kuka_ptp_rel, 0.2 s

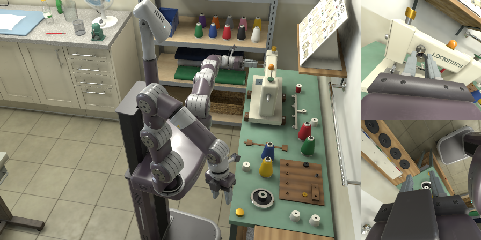R joints 14 -13 3 132 0 51 92, 298 -249 333, 13 -4 -99, -95 27 -14, 44. L joints 97 82 6 33 -89 -89 -106, 214 786 232, 99 14 0, 14 -96 26, 25. Torso joints 726. Base. Camera 469 -1015 1418, -28 69 -67, 94 35 -4

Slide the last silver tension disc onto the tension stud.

L: PTP_REL {A1 -0.35, A2 1.89, A3 -1.37, A4 -1.78, A5 -0.10, A6 -0.12, A7 1.32}
L: GRIP(0.0)
